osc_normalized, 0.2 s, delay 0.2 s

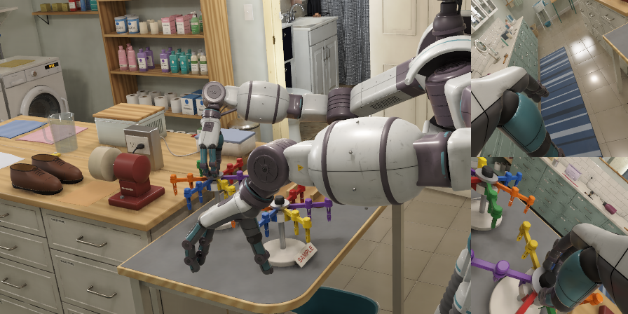R 789 -199 195, 2 0 -100, -3 100 0, 35, tips 21 30 153, 34 86 155, 9 85 155. L 423 600 336, 0 0 -100, -100 0 0, 119, tips 21 14 152, 30 -130 154, 6 -130 154. Base. Camera 3 1582 952, 35 -87 -35, -94 -33 -9

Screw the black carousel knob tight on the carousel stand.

[0.004, 0.000, 0.004, 0.016, -0.002, 0.126, 0.42, 0.000, 0.000, 0.000, 0.000, 0.000, 0.000, 0.000, 0.000, 0.000, 0.000, 0.000, 0.000, 0.000, 0.000, 0.000, -1.00, 0.000, 0.000, 0.000, 0.000, 0.000, 0.000, 0.000, 0.000, 0.000, 0.000, 0.000, 0.000]
